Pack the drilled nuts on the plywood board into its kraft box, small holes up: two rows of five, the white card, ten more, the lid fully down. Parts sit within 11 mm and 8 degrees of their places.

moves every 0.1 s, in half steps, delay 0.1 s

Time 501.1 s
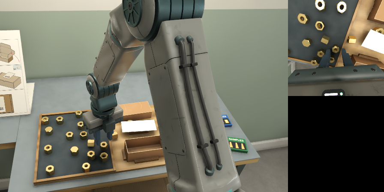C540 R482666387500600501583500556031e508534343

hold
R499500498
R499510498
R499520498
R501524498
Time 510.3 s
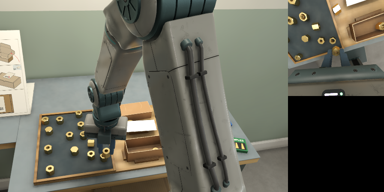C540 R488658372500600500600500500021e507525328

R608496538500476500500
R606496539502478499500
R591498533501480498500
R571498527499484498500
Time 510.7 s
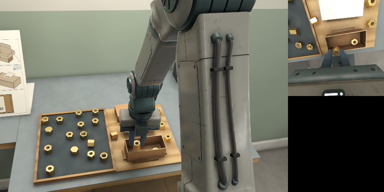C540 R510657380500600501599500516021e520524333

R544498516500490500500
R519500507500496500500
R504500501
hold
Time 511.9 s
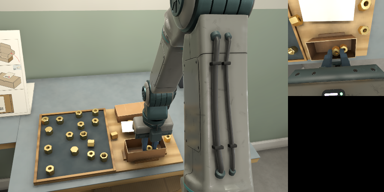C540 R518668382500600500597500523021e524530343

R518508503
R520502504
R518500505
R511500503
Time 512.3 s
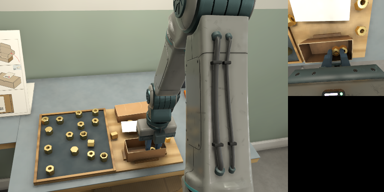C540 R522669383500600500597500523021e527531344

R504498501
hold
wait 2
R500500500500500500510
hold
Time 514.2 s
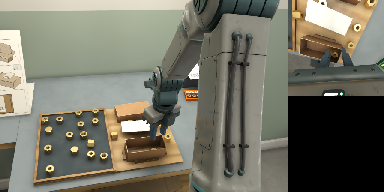C540 R525661392500600500580500560031e533530343

R509502529502462499500
R509504529502462499500
R507504529500462500500
R509502531500462500500
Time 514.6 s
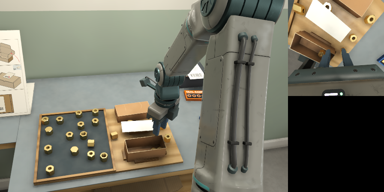C540 R527662398500600500560499580031e537532346

R507502529500462500500
R508502527500462500500
R507502531500462500500
R509504531500462500500
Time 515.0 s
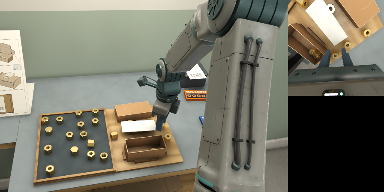C540 R529662404500600500535500593031e541536349

R509504529502462499500
R506504527500464500500
R506514525500468500500
R506522521500474500500
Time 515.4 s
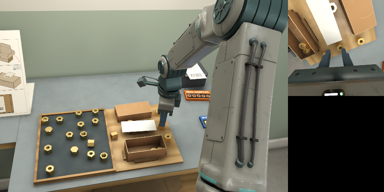C540 R530663410501600500509500600031e545539353

R503518511500484500500
R501506504
hold
hold
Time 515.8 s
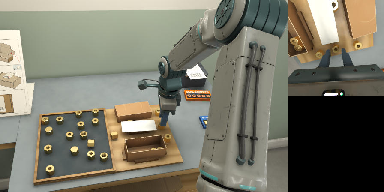C540 R531666413500600500496500600031e547543356

R500510500
R500520500
R500524500
R500522500
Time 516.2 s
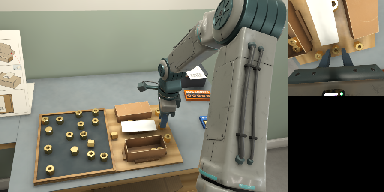C540 R531669413500600500496500600031e547544357

hold
R500504500
hold
hold
R500500500500500500485
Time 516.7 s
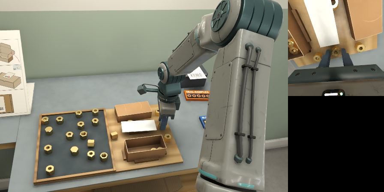C540 R531671413500600500496500600031e547546358

hold
hold
R500500500500500500491
R500486500500502500500
R499460496500504500500
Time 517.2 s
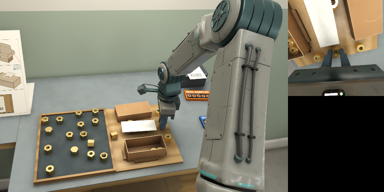C540 R531671413500600500496500600021e547546358

R493444490500512500500
R485446477500524500500
R479462471500534500500
R477476467500538500500
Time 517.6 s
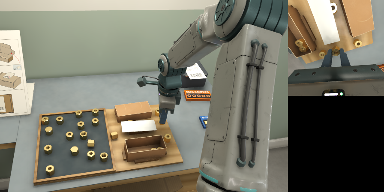C540 R530662411500600500506500600021e546539353

R477488467500538500500
R478494469500538500500
R478498469500538500500
R477498467498538501500
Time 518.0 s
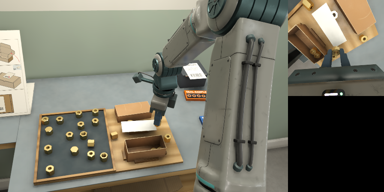C540 R525659405501600501533499595021e540534348

R477498467498536501500
R478496469500536500500
R477498467500538500500
R477498467500538500500
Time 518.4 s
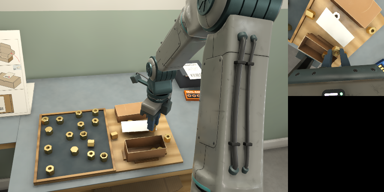C540 R520658398500600500557500582021e535531344

R477498467500538500500
R478498469500536500500
R476498468500536500500
R477498467500538500500
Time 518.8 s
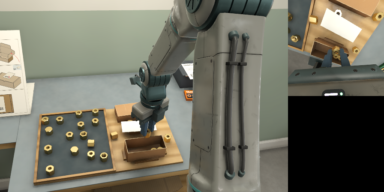C540 R515658391500600501577499564021e529528340

R477498467500538500500
R478496469500538500500
R478498469498536501500
R479498471498534501500
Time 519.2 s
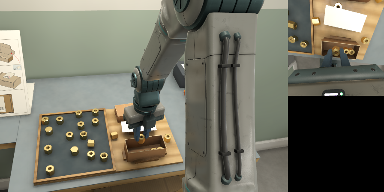C540 R511657385501600501592499540021e524526336

R485498477500526500500
R492498488500514500500
hold
hold
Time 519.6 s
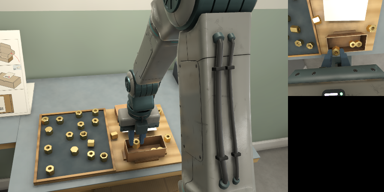C540 R507657380501600500597499523021e521524333

R500518500
R500534500
R501542498
R501538498
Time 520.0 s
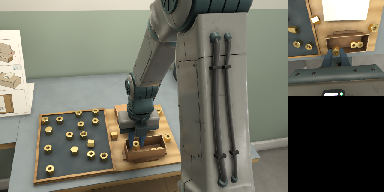C540 R507662380501600500597500522021e520527338

R501532498
R502526499
R500522500
R499520498
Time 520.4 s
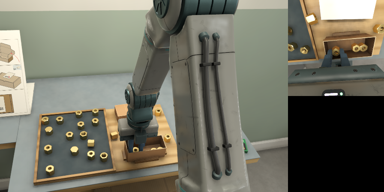C540 R507668380501600500597500523021e519530341

R500512500
hold
hold
hold
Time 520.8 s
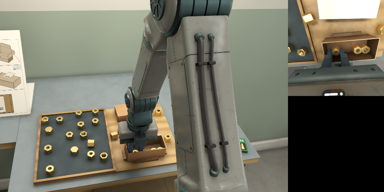C540 R508670379500600500597500523021e518532343

R500500500500500500510
R500500500500500500504
hold
hold
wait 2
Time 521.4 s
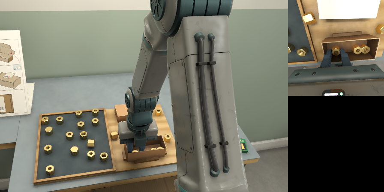C540 R508670379500600500597500523025e518532343

R500494500
R504472501
R512450507500496500500
R536444522502484501500
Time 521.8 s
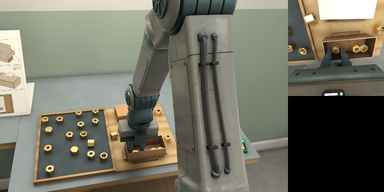C540 R508667380501600500597500523025e519530342

R558454541501472502500
R575476555500466500500
R581496559499464498500
R580508557500462500500
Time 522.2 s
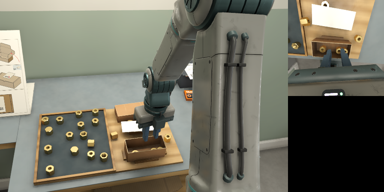C540 R523659390500600500589500545025e531528340

R578512556500462500500
R559528543500472500500
R533542526500484500500
R514534510502492499500
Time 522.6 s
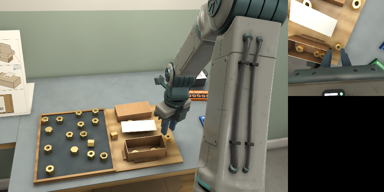C540 R535665399500600500578500562025e540534348

hold
hold
hold
R500510500500500500506
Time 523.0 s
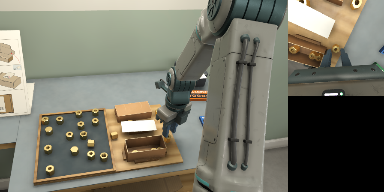C540 R536666399500600501578500563025e541535349

R500520500
R500524500
R498522501
R500512500
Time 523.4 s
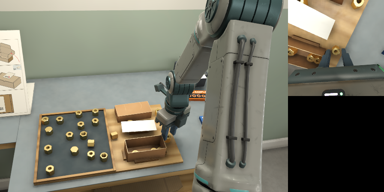C540 R536670399500600501577500563031e541537351

R500504500
hold
hold
R500500500500500500485
hold
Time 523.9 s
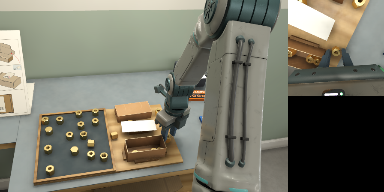C540 R535671399500600501577500563031e540538352

hold
R500500500500500500492
R500490500500500500491
R500470500
R497446497500502500500
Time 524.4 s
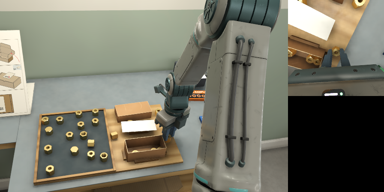C540 R535671399500600501577500563021e540537351

R491428492500506500500
R480436483498512501500
R462460470498522501500
R450486459499530498500
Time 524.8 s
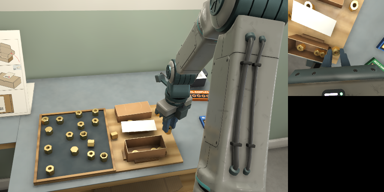C540 R534658397500600501580500560021e539530343

R444498454499532498500
R444502454500532500500
R445504456499532502500
R450504459498530501500
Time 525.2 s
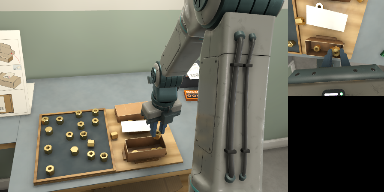C540 R522657389501600501591499541021e531526337

R459502467500524500500
R472500477500516500500
R488500489500508500500
hold
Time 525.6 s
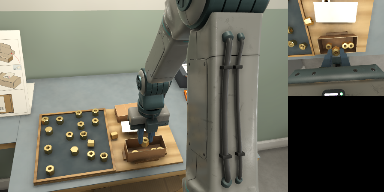C540 R514657382500600500597499524021e525524334

hold
hold
R500516500
R500534500
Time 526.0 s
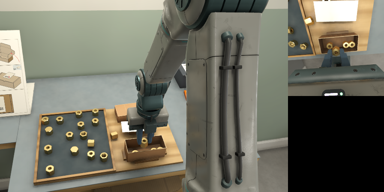C540 R513657381500600500597499523021e524524334

R502544499
R501542498
R499536498
R497530497
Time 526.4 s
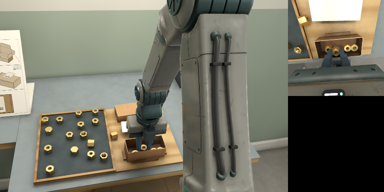C540 R514666381500600500597500523021e523528340

R491518497
R484508495
R480500496
R482500495
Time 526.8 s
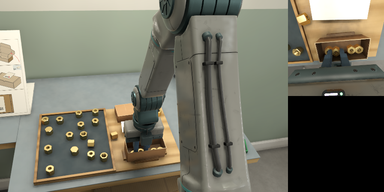C540 R511669380500600500597499523021e521531343

R489500497
hold
hold
hold
R500498500500500500510
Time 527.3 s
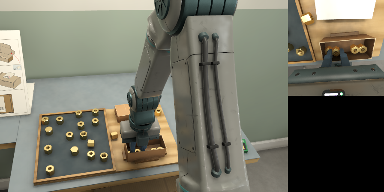C540 R509669380500600500597499523021e519531343

hold
hold
hold
R501486502
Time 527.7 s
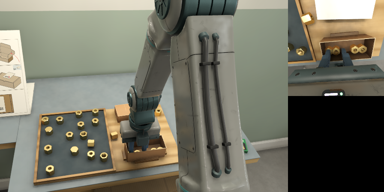C540 R509669380500600500597499523031e519531343

R502462508
R511452530
R527464567500498500500
R538486597500496500500
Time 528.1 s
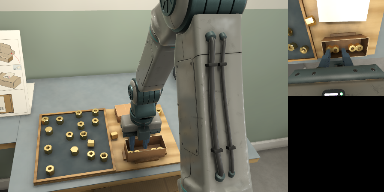C540 R511662384500600501597499523031e523528340

R541500609500494500500
R541504609
R542506611500496500500
R544508610500496500500
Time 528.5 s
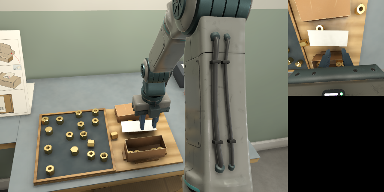C540 R518662403501600500597499526031e527534348

R544508610500496500500
R537512595
R525520570502498499500
R514522540
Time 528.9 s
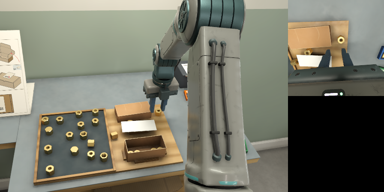C540 R527663425501600499596500528031e532546360

R507512517
hold
hold
hold
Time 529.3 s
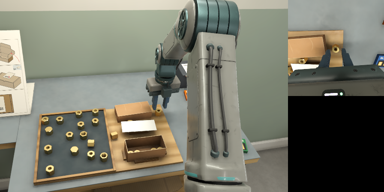C540 R529666431501600500596499529031e533551363

R498510501
R498520501
R500524500
R499520498
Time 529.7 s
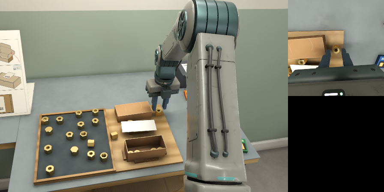C540 R529668431501600500596499529031e533552364

R499512498
hold
hold
hold
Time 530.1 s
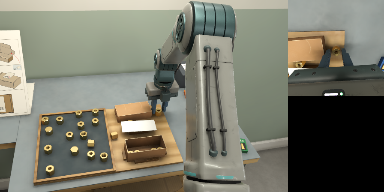C540 R529671430501600500596499529031e533553365

R500500500500500500485
hold
hold
R500500500500500500491
R499488498
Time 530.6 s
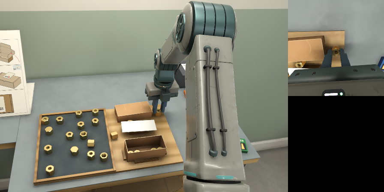C540 R529671430501600500596499529021e533553365

R500466492
R493454469
R483458432500502500500
R476470407500504500500
